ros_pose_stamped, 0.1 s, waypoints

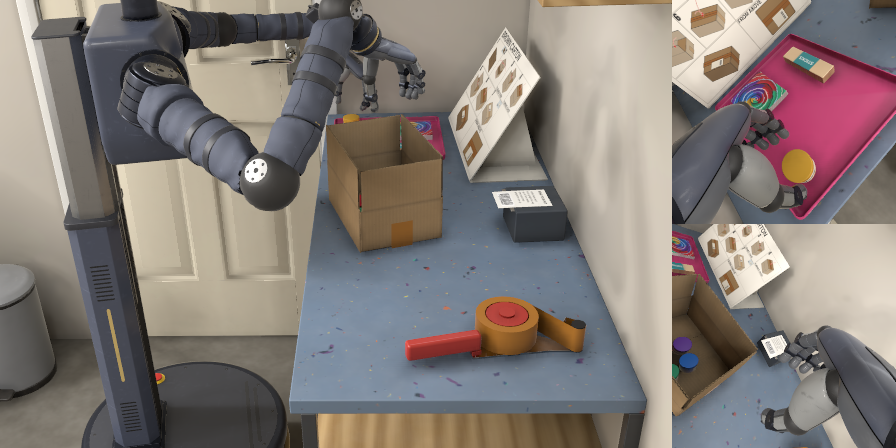R 501 -249 362, 8 4 -100, 87 49 9, 60, tips 15 9 125, 21 84 125, 4 84 125, -12 85 121, -27 87 109. L 541 471 85, -22 -11 -97, -84 53 13, 59, tips 15 -10 124, 21 -83 126, 4 -84 125, -13 -84 122, -28 -86 109. Base. Camera 209 -1649 889, 11 87 -49, 99 -15 -4
right_pose: {position: {x: 0.5012, y: -0.2494, z: 0.3619}, orientation: {x: 0.502, y: 0.864, z: 0.038, w: 0.022}}
right_gripper: {position: 0.0599}
right_thumb: {thumb_x: 0.0148, thumb_y: 0.0092, thumb_z: 0.1245}
right_index: {index_x: 0.0206, index_y: 0.0840, index_z: 0.1251}
right_middle: {middle_x: 0.0040, middle_y: 0.0843, middle_z: 0.1250}
right_ring: {ring_x: -0.0122, ring_y: 0.0846, ring_z: 0.1214}
right_little: {little_x: -0.0270, little_y: 0.0873, little_z: 0.1092}
left_pose: {position: {x: 0.5413, y: 0.4715, z: 0.0855}, orientation: {x: 0.484, y: -0.866, z: -0.008, w: 0.125}}
left_gripper: {position: 0.0589}
left_thumb: {thumb_x: 0.0150, thumb_y: -0.0096, thumb_z: 0.1241}
left_index: {index_x: 0.0211, index_y: -0.0834, index_z: 0.1255}
left_middle: {middle_x: 0.0038, middle_y: -0.0836, middle_z: 0.1251}
left_ring: {ring_x: -0.0126, ring_y: -0.0841, ring_z: 0.1215}
left_little: {little_x: -0.0277, little_y: -0.0864, little_z: 0.1088}
base: {forward: 0.0000, left: 0.0000, turn_left: 0.000}

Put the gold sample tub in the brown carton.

right_pose: {position: {x: 0.5010, y: -0.2496, z: 0.3620}, orientation: {x: 0.501, y: 0.864, z: 0.039, w: 0.021}}
right_gripper: {position: 0.0594}
right_thumb: {thumb_x: 0.0149, thumb_y: 0.0094, thumb_z: 0.1246}
right_index: {index_x: 0.0207, index_y: 0.0845, index_z: 0.1252}
right_middle: {middle_x: 0.0038, middle_y: 0.0844, middle_z: 0.1258}
right_ring: {ring_x: -0.0121, ring_y: 0.0839, ring_z: 0.1211}
left_pose: {position: {x: 0.5414, y: 0.4715, z: 0.0633}, orientation: {x: 0.483, y: -0.866, z: -0.007, w: 0.125}}
left_thumb: {thumb_x: 0.0151, thumb_y: -0.0097, thumb_z: 0.1241}
left_index: {index_x: 0.0210, index_y: -0.0835, index_z: 0.1255}
left_middle: {middle_x: 0.0038, middle_y: -0.0834, middle_z: 0.1251}
left_ring: {ring_x: -0.0125, ring_y: -0.0839, ring_z: 0.1214}
